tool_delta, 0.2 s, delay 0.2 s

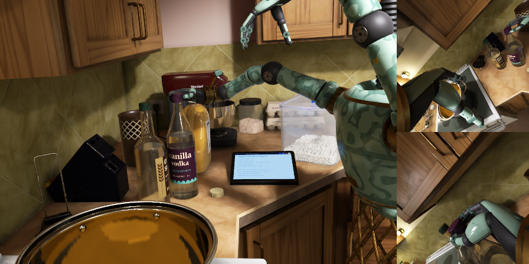R -83 196 1181, -40 -4 -92, -92 0 40, 32, tips 13 14 104, 18 58 106, 3 59 105. L 151 34 860, 0 100 0, 100 0 4, 81, tips 13 10 103, 18 -89 104, 3 -89 105. Camera 1448, -2 26 97, 100 7 0

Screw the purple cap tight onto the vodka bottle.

R500495501467500499485t500506499i500495499m500498500 L500500500500500500500
